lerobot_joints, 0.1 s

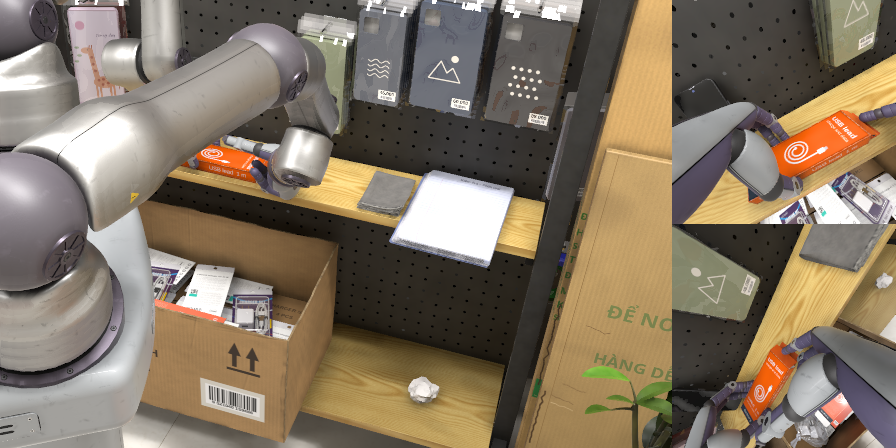R joints -41 99 53 74 25 10, 365 402 58, -50 84 -21, 63 18 -76, 71, tips 17 -12 136, 28 114 138, 5 37 99, -11 31 88. L joints 50 52 134 1 -59 0, 298 507 22, 16 -13 -98, -61 -79 1, 55, tips 17 -15 137, 26 -86 138, 5 -86 138, -15 -86 134. Camera 71 -818 825, 29 76 -58, 95 -31 6
{"right_j1.pos": -41.1, "right_j2.pos": 98.7, "right_j3.pos": 53.0, "right_j4.pos": 73.5, "right_j5.pos": 24.7, "right_j6.pos": 10.0, "right_grip.pos": 68, "right_thumb_x.pos": 16.5, "right_thumb_y.pos": -12.4, "right_thumb_z.pos": 135.6, "right_index_x.pos": 28.3, "right_index_y.pos": 114.2, "right_index_z.pos": 137.5, "right_middle_x.pos": 5.5, "right_middle_y.pos": 36.5, "right_middle_z.pos": 98.7, "right_ring_x.pos": -10.9, "right_ring_y.pos": 30.9, "right_ring_z.pos": 88.3, "left_j1.pos": 50.2, "left_j2.pos": 52.3, "left_j3.pos": 134.0, "left_j4.pos": 0.8, "left_j5.pos": -58.6, "left_j6.pos": -0.4, "left_grip.pos": 52, "left_thumb_x.pos": 16.7, "left_thumb_y.pos": -14.7, "left_thumb_z.pos": 136.7, "left_index_x.pos": 25.7, "left_index_y.pos": -86.2, "left_index_z.pos": 138.0, "left_middle_x.pos": 5.5, "left_middle_y.pos": -86.2, "left_middle_z.pos": 137.9, "left_ring_x.pos": -14.9, "left_ring_y.pos": -85.8, "left_ring_z.pos": 133.9}

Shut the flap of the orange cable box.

{"right_j1.pos": -41.4, "right_j2.pos": 99.3, "right_j3.pos": 52.6, "right_j4.pos": 74.3, "right_j5.pos": 24.5, "right_j6.pos": 9.4, "right_grip.pos": 68, "right_thumb_x.pos": 16.4, "right_thumb_y.pos": -12.1, "right_thumb_z.pos": 135.7, "right_index_x.pos": 28.4, "right_index_y.pos": 114.7, "right_index_z.pos": 137.3, "right_middle_x.pos": 5.5, "right_middle_y.pos": 37.1, "right_middle_z.pos": 98.8, "right_ring_x.pos": -11.0, "right_ring_y.pos": 30.4, "right_ring_z.pos": 89.0, "left_j1.pos": 50.2, "left_j2.pos": 52.3, "left_j3.pos": 134.0, "left_j4.pos": 0.8, "left_j5.pos": -58.6, "left_j6.pos": -0.4, "left_grip.pos": 38, "left_thumb_x.pos": 17.4, "left_thumb_y.pos": -25.7, "left_thumb_z.pos": 135.7, "left_index_x.pos": 24.7, "left_index_y.pos": -78.8, "left_index_z.pos": 137.1, "left_middle_x.pos": 5.5, "left_middle_y.pos": -83.1, "left_middle_z.pos": 137.5, "left_ring_x.pos": -15.0, "left_ring_y.pos": -85.3, "left_ring_z.pos": 133.7}
